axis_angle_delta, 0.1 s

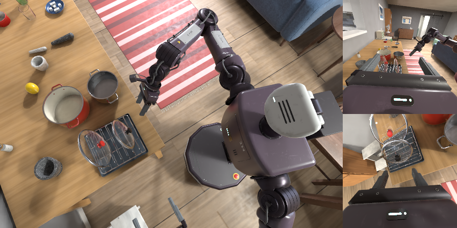R 469 -249 233, 54 34 -77, 9 -93 -35, 66. L 478 163 418, 28 -96 -7, -96 -28 0, 110. Base. Camera 403 74 1091, -7 -29 -95, -97 23 0

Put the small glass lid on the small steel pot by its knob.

right position: 3.1 2.1 -3.5; rotation: 0.63 0.62 0.48 2.1
left position: 0.0 0.0 0.0; rotation: -0.40 -0.79 -0.46 0.1
base: 0.0 0.0 0.0
